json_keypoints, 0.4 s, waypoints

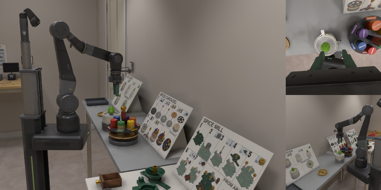R 355 68 253, 1 0 -100, 30 -95 1, 49. Camera 474 -1651 641, 3 97 -22, 100 -3 2
{"arm": {"points": [354.6, 68.9, 372.9, 344.9, 101.4, 252.7, 365.8, 35.5, 253.1]}}

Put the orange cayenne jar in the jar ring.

{"arm": {"points": [351.7, 73.4, 371.8, 341.4, 106.7, 251.9, 362.3, 40.9, 251.7]}}
